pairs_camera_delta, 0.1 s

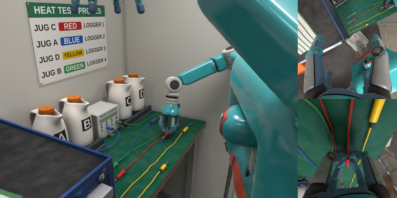R 87 146 1063, -10 99 13, 30 15 -94, 11, tips 0 -9 121, 12 0 121, 0 16 123, -13 0 123. L -89 -191 495, 0 94 34, 19 -34 92, 126, tips 0 73 123, 73 0 123, 0 -73 123, -73 0 123. Base. Camera 532, 0 -94 -34

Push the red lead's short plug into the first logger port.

R: position x=-24 y=-18 z=-12 rotation rx=-1.3 ry=+8.1 rz=+1.0 grip=-11 thumb thumb_x=+0 thumb_y=+4 thumb_z=-2 index index_x=-9 index_y=+0 index_z=-4 middle middle_x=+0 middle_y=-13 middle_z=-6 ring ring_x=+14 ring_y=+0 ring_z=-7 | L: position x=+0 y=+0 z=+0 | base forward=+0 left=+0 turn_left=+0.0
